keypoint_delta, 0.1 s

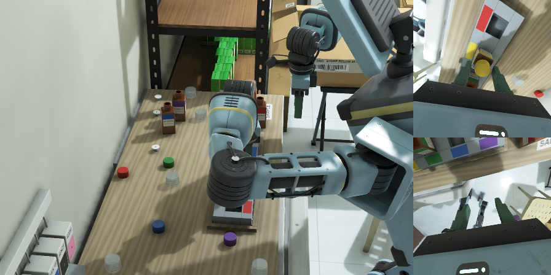R 253 922 1544, 1 100 0, 12 0 99, 56. L 72 976 1356, 0 100 -1, -99 -1 -10, 46. Base. Camera 1102, 0 55 83, 100 1 0

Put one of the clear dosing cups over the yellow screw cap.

R500500500 L499486500500499498500499500 B500500500
